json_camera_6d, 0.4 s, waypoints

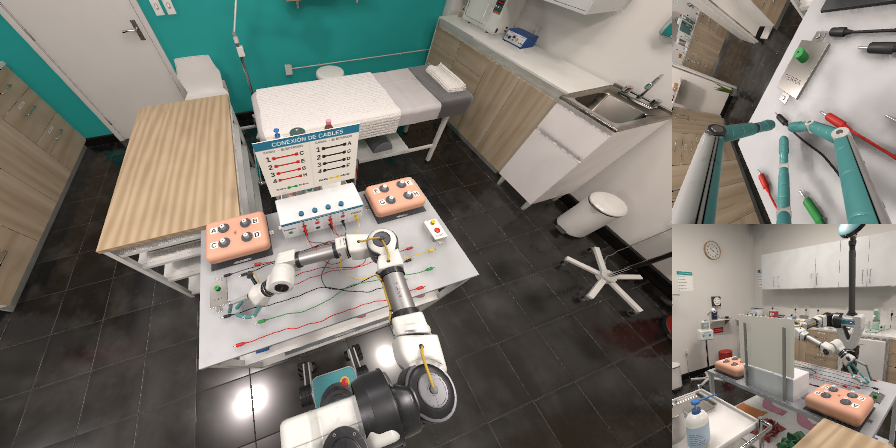R -395 343 885, -73 54 42, 61 26 74, 20, tips 0 -22 199, 12 7 199, -12 7 200. Base. Camera 969, 0 -55 -84
{"arm": {"position": [-0.395, 0.343, 0.885], "rotation": [-0.290, -0.803, 0.521, 0.615, 0.261, 0.744], "gripper": 0.020, "thumb": [0.000, -0.022, 0.199], "index": [0.012, 0.007, 0.199], "middle": [-0.012, 0.007, 0.200]}, "base": [0.000, 0.000, 0.000]}

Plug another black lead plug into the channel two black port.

{"arm": {"position": [-0.424, 0.361, 0.896], "rotation": [-0.293, -0.800, 0.523, 0.614, 0.261, 0.744], "gripper": 0.020, "thumb": [0.000, -0.022, 0.199], "index": [0.013, 0.007, 0.199], "middle": [-0.013, 0.007, 0.200]}, "base": [0.000, 0.000, 0.000]}
